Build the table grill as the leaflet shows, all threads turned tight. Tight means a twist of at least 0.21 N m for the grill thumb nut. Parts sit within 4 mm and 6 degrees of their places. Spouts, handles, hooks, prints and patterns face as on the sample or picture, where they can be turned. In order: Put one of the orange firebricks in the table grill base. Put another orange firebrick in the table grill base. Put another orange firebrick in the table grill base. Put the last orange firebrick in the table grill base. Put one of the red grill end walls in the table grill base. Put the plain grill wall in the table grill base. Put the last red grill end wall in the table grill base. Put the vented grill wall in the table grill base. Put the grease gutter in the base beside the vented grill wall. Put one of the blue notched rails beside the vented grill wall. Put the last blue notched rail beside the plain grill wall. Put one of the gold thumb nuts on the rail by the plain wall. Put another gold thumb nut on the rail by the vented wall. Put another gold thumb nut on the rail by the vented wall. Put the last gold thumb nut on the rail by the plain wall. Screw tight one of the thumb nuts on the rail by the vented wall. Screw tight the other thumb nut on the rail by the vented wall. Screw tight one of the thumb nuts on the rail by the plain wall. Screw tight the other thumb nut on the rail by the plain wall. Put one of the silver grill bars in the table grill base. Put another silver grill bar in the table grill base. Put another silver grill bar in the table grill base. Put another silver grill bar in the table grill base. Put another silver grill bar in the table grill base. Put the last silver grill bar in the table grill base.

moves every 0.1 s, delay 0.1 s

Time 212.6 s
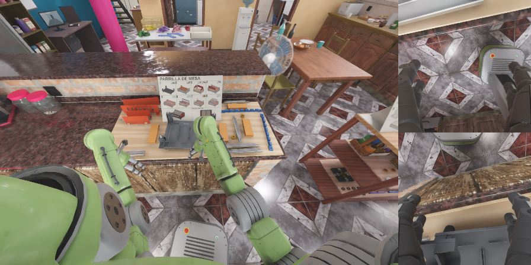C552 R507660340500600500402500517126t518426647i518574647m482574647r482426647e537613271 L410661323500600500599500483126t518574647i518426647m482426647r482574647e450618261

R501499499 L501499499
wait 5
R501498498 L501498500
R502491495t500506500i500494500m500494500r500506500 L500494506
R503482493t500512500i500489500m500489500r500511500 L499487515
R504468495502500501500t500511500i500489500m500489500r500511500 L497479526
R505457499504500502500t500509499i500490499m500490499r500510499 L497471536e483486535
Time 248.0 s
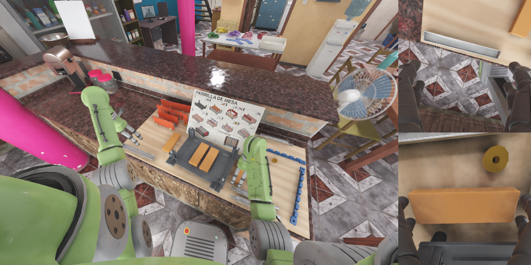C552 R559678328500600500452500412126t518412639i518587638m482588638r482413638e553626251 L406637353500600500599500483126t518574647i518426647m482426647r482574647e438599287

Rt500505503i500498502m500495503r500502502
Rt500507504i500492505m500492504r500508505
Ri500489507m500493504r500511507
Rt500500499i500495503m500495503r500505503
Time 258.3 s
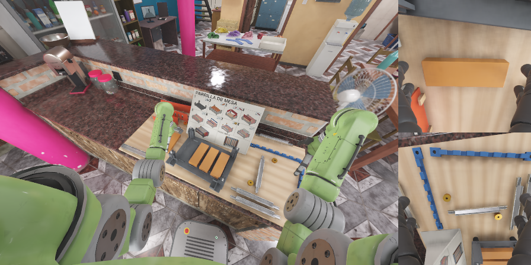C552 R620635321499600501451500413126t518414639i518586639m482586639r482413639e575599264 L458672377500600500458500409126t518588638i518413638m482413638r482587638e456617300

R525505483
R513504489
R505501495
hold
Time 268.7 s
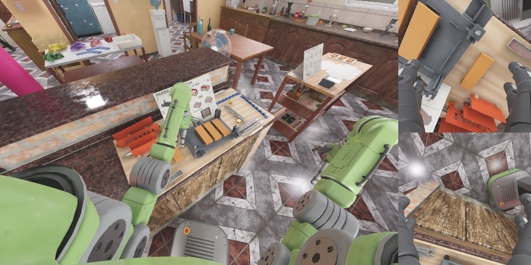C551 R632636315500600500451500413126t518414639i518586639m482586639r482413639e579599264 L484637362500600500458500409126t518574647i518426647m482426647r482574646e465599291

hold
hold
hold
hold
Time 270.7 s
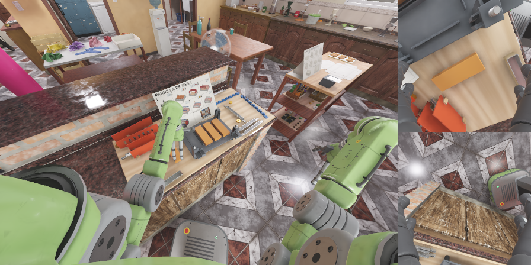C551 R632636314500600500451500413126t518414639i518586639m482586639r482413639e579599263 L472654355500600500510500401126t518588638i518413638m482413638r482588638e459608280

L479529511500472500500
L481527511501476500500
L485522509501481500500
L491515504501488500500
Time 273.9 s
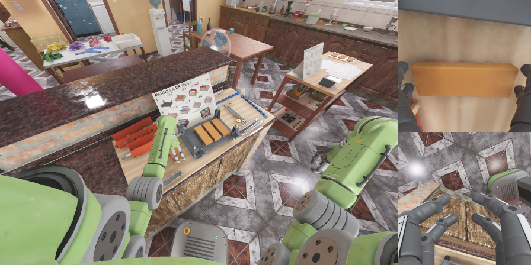C552 R632636314500600500451500413028t518473647i518518647m482518647r482481647e579599263 L461677360500600500558500419126t518588638i518412638m482412638r482588638e456616282

Rt500509497i500483494m500483494r500518494 Lt500496502i500506503m500506503r500494503
Rt500503500i500500501m500500501r500500501 Lt500489504i500518506m500518506r500482506
Ri500505502m500505502 Lt500478507i500536509m500535509r500465509
Rt500499501i500504502m500504502r500496502 Lt500470508i500547509m500546509r500452509
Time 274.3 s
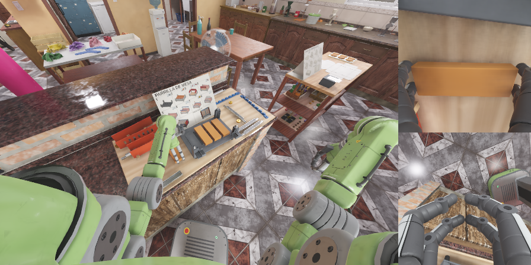C552 R632636314500600500451500413008t518483645i518507644m482508644r482492644e579599263 L461677360500600500558500419126t518582642i518418642m482418642r482582641e456616283

Rt500501501i500504501m500504501r500496501 Lt500470508
hold
Lm500545509
Rr500499500
hold
L499496499500500500500e500493501
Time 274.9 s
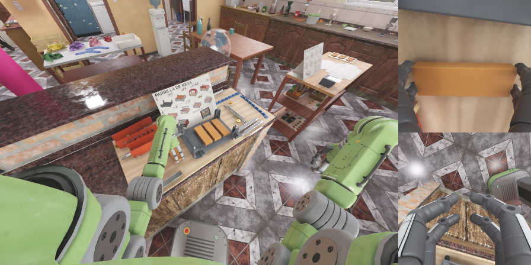C552 R632636314500600500451500413016t518484647i518516647m482516646r482484647e579599263 L461677360500600500558500419126t518580643i518419642m482419642r482580642e456616283

L499488499e500490501
L500477500e500489502
L502466500
L505455502500501500500
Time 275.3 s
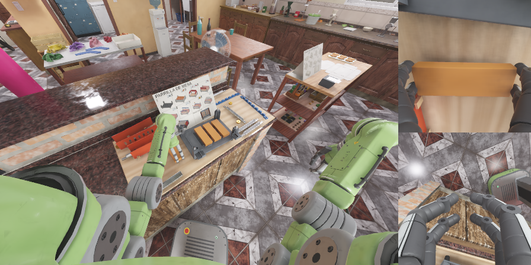C552 R632638314500600500451500413016t518484647i518516647m482516647r482484647e579600262 L462674359500600500558500419126t518580643i518419642m482419642r482580642e456615282

L508449503500502500500e503480510
L513447506500502500500e505481514
L518449509500502500500e508482519
L526454513500502500500
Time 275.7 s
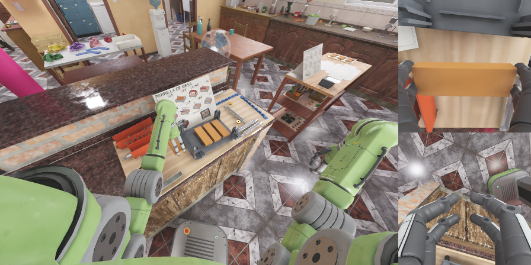C552 R632638314500600500451500413016t518484647i518516647m482516647r482484647e579600263 L465656361500600500557500418126t518580643i518419642m482419642r482580642e457608285

L533463517500502500500
L539472520500502500500
L542481521500502500500
L539494519500502500500
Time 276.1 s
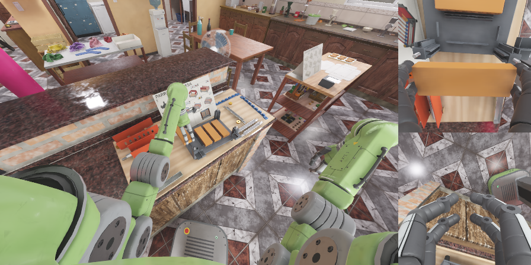C552 R632639314500600500451500413016t518484647i518516647m482516647r482484647e579601262 L480640369500600500554500416126t518580643i518419642m482419642r482580642e463599295

L533509516501502499500
L524525512501502499500
L516539507501502499500
L508545504
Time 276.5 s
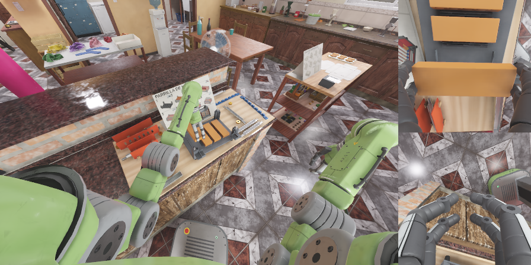C552 R631639314500600500451500413016t518484647i518516647m482516647r482484647e578601262 L492644375500600499552500414126t518580643i518419642m482419642r482580642e470597303

L502541501
L499531499
L498519498
L498508498
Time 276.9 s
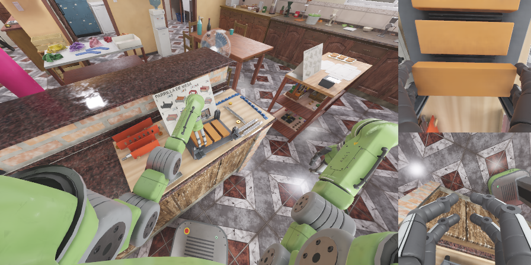C552 R632639313500600500451500413016t518484647i518516647m482516647r482484647e579600262 L495662377500600500551500414126t518580643i518419642m482419642r482580642e471605303

L499501499
hold
hold
hold
Li500547509m500546509r500455509
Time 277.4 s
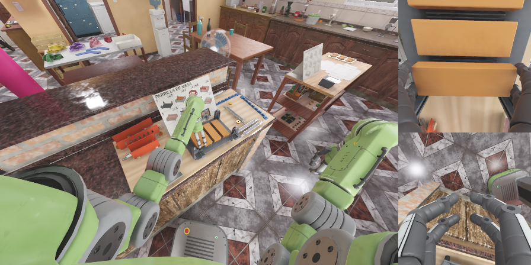C552 R632639314500600500451500413016t518484647i518516647m482516647r482484647e579600262 L495664377500600500551500414126t518580643i518419642m482419642r482580642e471606303

hold
L498498499
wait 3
L496503497
L493507495501500499500
L493510495
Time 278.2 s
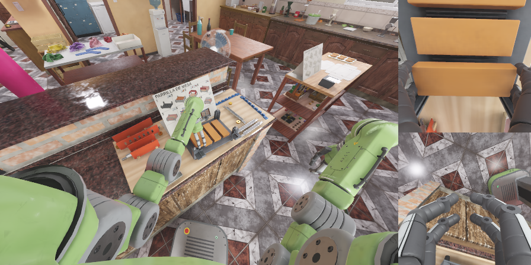C552 R631639314500600500451500413016t518484647i518516647m482516647r482484647e579600262 L494665376500600500551500414126t518580643i518419642m482419642r482580642e470607303

L495510496501501499500
L497509498
L498507498
L499503499
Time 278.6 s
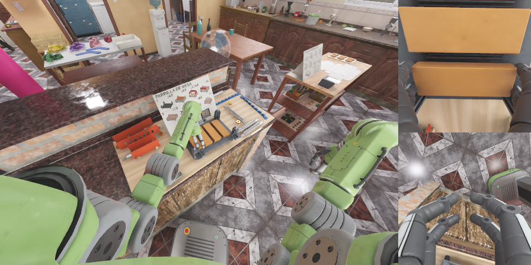C552 R632639314500600500451500413016t518484647i518516647m482516647r482484647e579600262 L493669375502600501550500414126t518580643i518419642m482419642r482580642e469610301

hold
hold
Lt500472508m500547509
L499500499t500479506i500535509m500535509r500466509
Lt500493503i500512505m500511505r500489505
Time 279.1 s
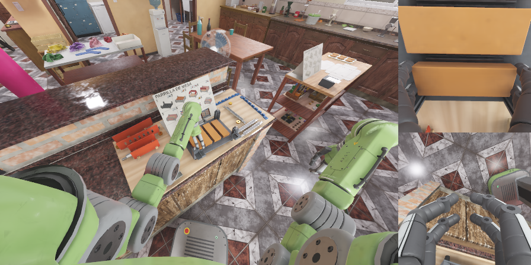C552 R632639314500600500451500413016t518484647i518516647m482516647r482484647e579600262 L493670375502600501550500414126t518580643i518419642m482419642r482580642e469610301

Lt500500499i500499500m500499500r500501500
Lt500501499i500499499m500499499r500501499
Lt500501499i500499499m500499499r500501499
Lt500502499i500499499m500499499r500501499
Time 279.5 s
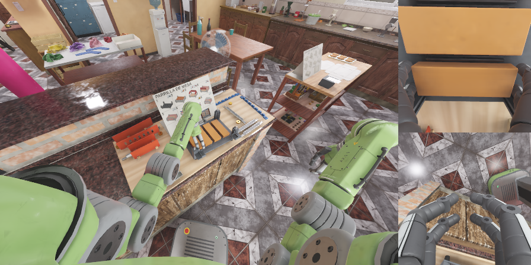C552 R632639314500600500451500413016t518484647i518516647m482516647r482484647e579600262 L493670376501600501550500414126t518582641i518417641m482417641r482583641e469610301

Lt500503498i500497498m500498498r500502498
Lm500498498
L498498499t500503498i500499499
L498492499m500499500r500501500
L499486499t500501500
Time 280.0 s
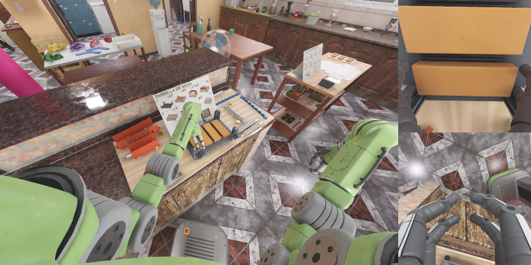C552 R632639314500600500451500413016t518484647i518516647m482516647r482484647e579601262 L493670376502600501550500414126t518586639i518414639m482415639r482585639e469611301

L499486499i500499500
L499491498
L499496498
Lm500499500r500501500
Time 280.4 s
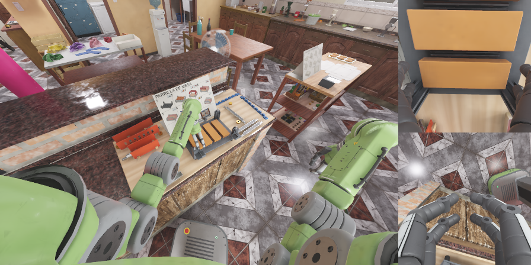C552 R632639314500600500451500413016t518484647i518516647m482516647r482484647e579601262 L493665376502600502550501414126t518587639i518414639m482414639r482586639e469609301

hold
hold
L501491503t500494504i500505504m500506504r500494504
L503482506t500489507i500511507m500512507r500489507
L503472507500500499500t500488507i500513507m500513507r500487507e504488511
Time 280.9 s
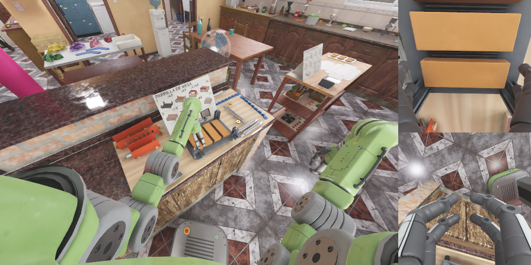C552 R632639314500600500451500413016t518484647i518516647m482516647r482484647e579600262 L493663377502600501550500414126t518583641i518416641m482416641r482584641e469608301

L502468505t500490504i500514505m500513505r500487505
L500465503t500493502i500512502m500511502r500487502
L496467500500499500500t500495500i500511500m500511500r500489500
L483475497t500496500i500512500m500511500r500489500
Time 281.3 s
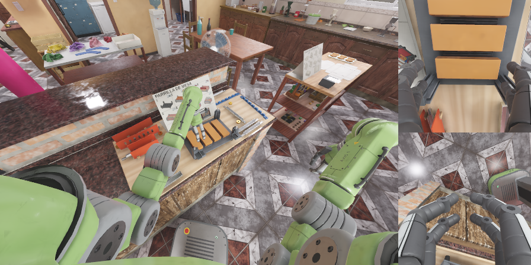C552 R632638314500600500451500413016t518484647i518516647m482516647r482484647e579600262 L494649379502600501550500414122t518570647i518433647m482432647r482567647e470601304

L470484495500499500500t500495500i500512500m500511500r500489500
L456493493499498501500t500491500i500512500m500512500r500488500
L447499492499498501500t500490500i500512500m500512500r500488500
L444504490499498500500t500490500i500512500m500512500r500488500
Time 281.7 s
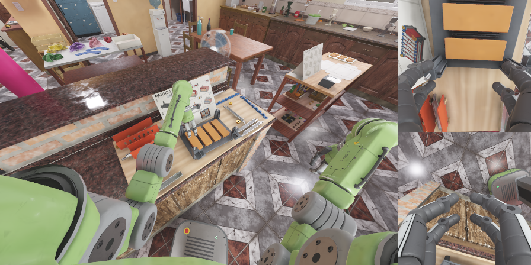C552 R631638314500600500451500413016t518484647i518516647m482516647r482484647e579600263 L481644377502600501552500415098t518562647i518447647m482447647r482553647e465598303

L443506489499498501500t500491500i500512500m500512500r500488500
Re501499501 L444507488499498501500t500491500i500512500m500512500r500488500e480512490
L445508487500498501500t500491500i500512500m500512500r500488500
L446509486500498501500t500490500i500512500m500512500r500488500
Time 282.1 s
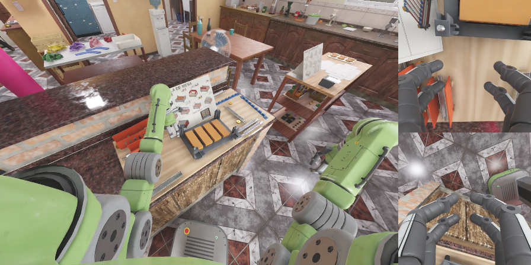C552 R632637314500600500451500413016t518484647i518516647m482516647r482484647e579599263 L458646373502600501555500416072t518550647i518462647m482461647r482539647e456601298

L446510485499498501500t500490500i500512500m500512500r500488500
L446512485499498501500t500490500i500512500m500512500r500488500
L448514485t500488500i500512500m500512500r500488500
L455515487500498501500t500488500i500505500m500511500r500493500
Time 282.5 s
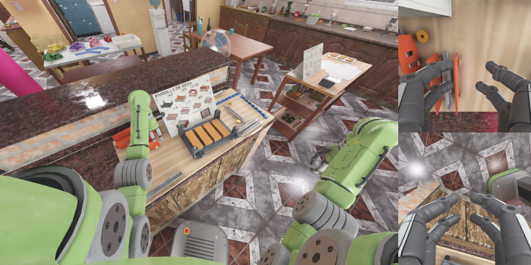C552 R632637314500600500451500413016t518484647i518516647m482516647r482484647e579599263 L438650368501600500557499418048t518539647i518474647m482473647r482526647e448605293

L465515490t500487500i500505500m500506500r500494500
L478511493t500487500i500504500m500504500r500496500
L489506496t500497499i500506499m500505499r500495499
Lt500489496i500519493m500518493r500482493
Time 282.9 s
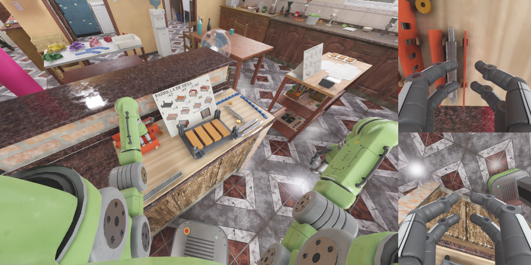C552 R632637314500600500451500413016t518484647i518516647m482516647r482484647e579599263 L423656363501600500558500419022t518521647i518483647m482483647r482517647e444609291

L499500498t500496500i500501500m500499500r500499500
Lt500491498i500509497m500508497r500491497
Lt500501502i500491503m500491503r500508503
Lm500494502
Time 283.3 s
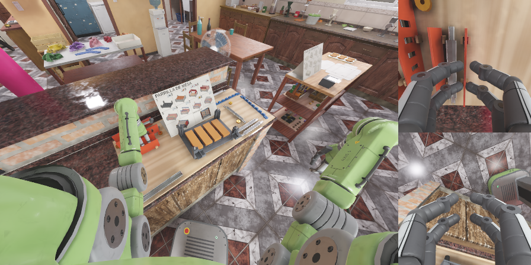C552 R632637314500600500451500413016t518484647i518516647m482516647r482484647e579599263 L422656363500600500558500419005t518513645i518492644m482491644r482508644e443609290

hold
Lt500501500
L501500500
hold
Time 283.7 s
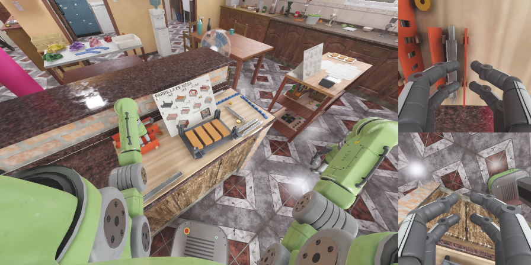C552 R632637314500600500451500413016t518484647i518516647m482516647r482484647e579599263 L422656363500600500558500419016t518516647i518484646m482485646r482515646e443609290

hold
hold
L501505499
L502511499
L501516499
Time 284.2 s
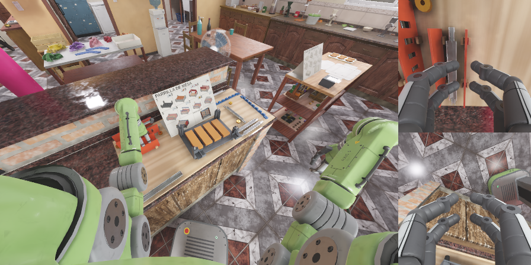C552 R632637314500600500451500413016t518484647i518516647m482516647r482484647e579599263 L422657363500600500558500419016t518516646i518484646m482485647r482516647e443609291

L500517499
L500516499
L500513499
L500508499
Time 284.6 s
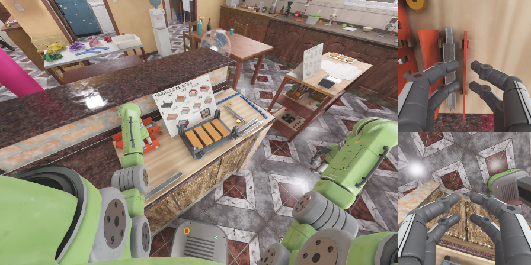C552 R632637314500600500451500413016t518484647i518516647m482516647r482484647e579599263 L423664363500600500558500419016t518516646i518484646m482485647r482516647e444613290

hold
hold
hold
Lt500495500i500504500m500505500r500495500
hold
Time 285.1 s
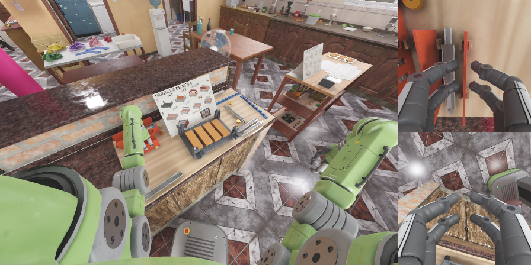C552 R632637314500600500451500413016t518484647i518516647m482516647r482484647e579599263 L423666364500600500558500419016t518516646i518484646m482485647r482516647e444614290

Lt500495500i500505500m500505500r500495500
Lt500495500i500505500m500505500r500495500
Lt500495500i500505500m500505500r500495500
Lt500495500i500505500m500505500r500495500
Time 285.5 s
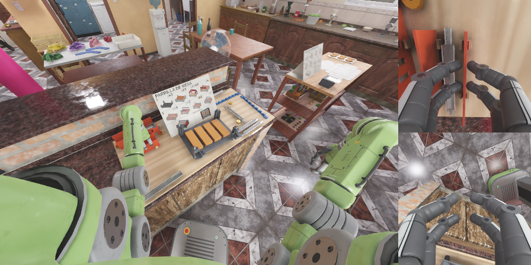C552 R632637314500600500451500413016t518484647i518516647m482516647r482484647e579599263 L423666364500600500558500419005t518510646i518489647m482490647r482510647e444614290

Lt500499500i500501500m500502500r500499500
Lt500490495i500515493m500516492r500485492
Lt500480489i500529483m500529482r500471482
Lt500474483i500537474m500538473r500462473
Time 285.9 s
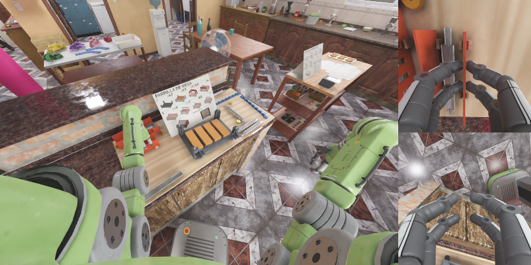C552 R632637314500600500451500413016t518484647i518516647m482516647r482484647e579599263 L423666364500600500558500419000t518507647i518491647m482492647r482508647e444614290

Lm500536474r500464474
hold
Lr500465475
hold
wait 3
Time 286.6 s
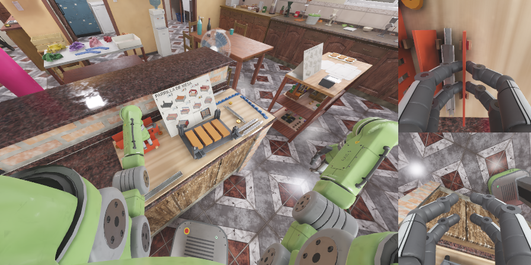C552 R632637314500600500451500413016t518484647i518516647m482516647r482484647e579599262 L423667363500600500558500419000t518506646i518492646m482493646r482506646e444614290

L499497499
hold
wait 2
L500491499
L500483499
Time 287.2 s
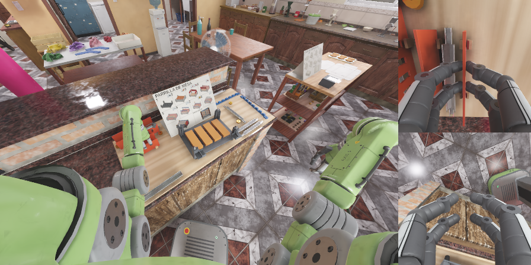C552 R632637314500600500451500413016t518484647i518516647m482516647r482484647e579599262 L423666363500600500558500419000t518506646i518492646m482493646r482506646e444614290

L500477499
L502474498500501501500
L508469499500509500500
L517468501499519500500
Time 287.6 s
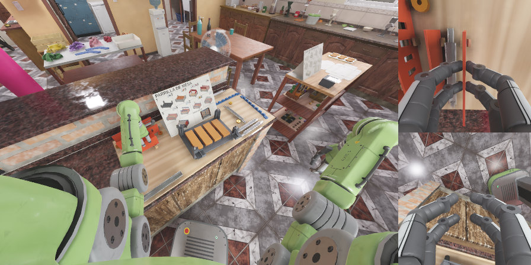C552 R632637314500600500451500413016t518484647i518516647m482516647r482484647e579599262 L423658363500600500558500418000t518506646i518492646m482493646r482506646e444610290

L527472502499526500500
L535477502499529500500
L540481501499530499500
L542482501499530499500
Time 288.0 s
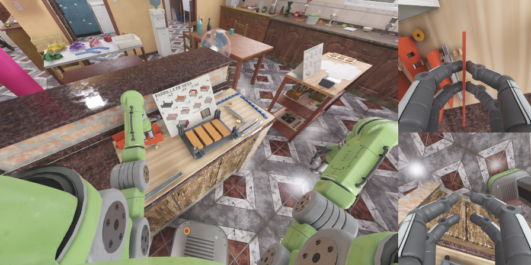C552 R632637314500600500451500413016t518484647i518516647m482516647r482484647e579599262 L433647364500600500527500404000t518506646i518492646m482493646r482506646e447604291

L542484500499530499500
L542484500500530499500
L541484500500530499500
L541485500499530499500
